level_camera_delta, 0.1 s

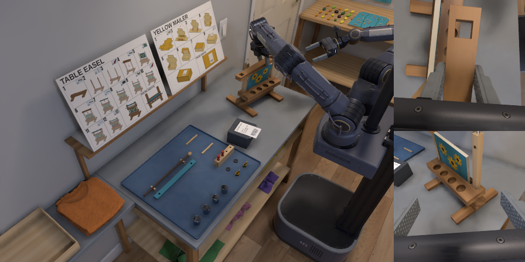R 616 873 1530, -90 43 -5, -6 0 100, 110. L 342 856 1422, 26 94 20, 66 -3 -75, 36. Base. Camera 1159, 0 69 73, 100 0 0

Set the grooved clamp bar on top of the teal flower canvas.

R500500500500500500500 L532478541500501503464 B500500500
